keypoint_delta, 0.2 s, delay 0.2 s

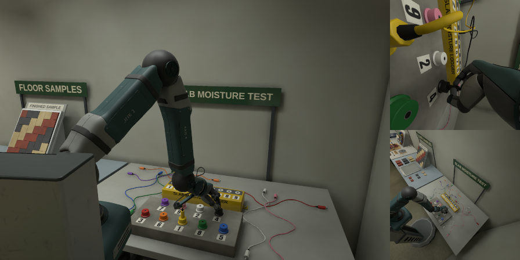R 96 520 856, 66 76 -2, 8 -4 100, 2, tips 17 34 107, 19 58 109, 7 43 67. Base. Camera 597, 0 25 97, 100 0 0

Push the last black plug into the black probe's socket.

R500500500499501485501500516t500491500i498511499m499500508 B500500500
